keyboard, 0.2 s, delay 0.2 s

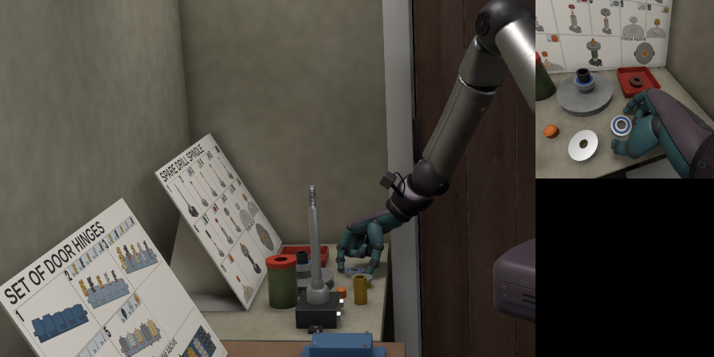R 141 543 1604, -32 88 -34, -73 0 68, 34, tips 14 13 124, 16 81 126, 7 43 74, -10 40 66, -22 39 59. Base. Camera 559, -1 21 98, 100 7 0

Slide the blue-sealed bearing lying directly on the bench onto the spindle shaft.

> d1 s1 q1 x9 thumb 1 -8 0 index 1 8 1
